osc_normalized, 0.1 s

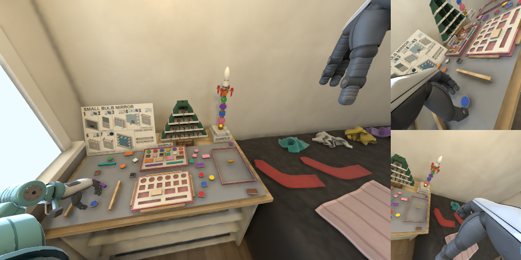R 470 -46 1298, 0 0 -100, 100 0 0, 96, tips 15 -12 123, 21 106 124, 4 106 125. L 223 571 816, 2 1 -100, -97 -24 -2, 46, tips 15 -17 124, 21 -77 126, 4 -77 125. Base. Head 29 33. Camera 154 44 1361, 73 41 -54, 49 -87 0

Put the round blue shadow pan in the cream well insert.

[0.000, 0.000, 0.000, 0.000, 0.000, 0.000, -1.00, 0.000, 0.000, 0.000, 0.000, 0.000, 0.000, 0.000, 0.000, 0.000, 0.000, 0.000, 0.000, 0.000, 0.000, 0.000, 0.05, 0.000, 0.000, 0.000, 0.000, 0.000, 0.000, 0.000, 0.000, 0.000, 0.000, 0.000, 0.000, 0.000, 0.000]
